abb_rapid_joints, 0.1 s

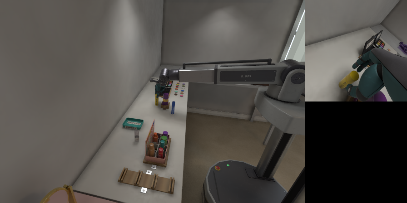R joints 12 81 187 -35 -63 79, 756 -233 871, 11 2 -99, 22 -97 1, 42, tips 15 19 122, 24 76 123, 7 76 123, -9 32 78, -19 32 70. Torso joints 670. Base. Camera 602 887 1391, 15 -88 -46, -98 -18 2
MoveAbsJ [11.5,81.1,187.0,-35.4,-63.3,78.8], vmax, fine, tool0;
g_MoveTo 41.6;
Set_thumb [14.9,19.4,121.9];
Set_index [24.2,75.9,122.5];
Set_middle [6.5,76.1,122.9];
Set_ring [-9.1,31.6,78.0];
Set_little [-18.5,31.9,69.7];
Set_torso [670.5];
Set_base [0.0,0.0,0.0];

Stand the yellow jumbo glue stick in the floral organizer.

MoveAbsJ [11.6,81.1,187.2,-35.4,-63.3,78.7], vmax, fine, tool0;
g_MoveTo 39.1;
Set_thumb [14.9,22.4,122.0];
Set_index [24.2,74.9,122.5];
Set_middle [6.5,74.1,122.9];
Set_ring [-8.9,30.9,76.9];
Set_little [-18.2,31.9,70.1];
Set_base [0.0,0.2,0.0];
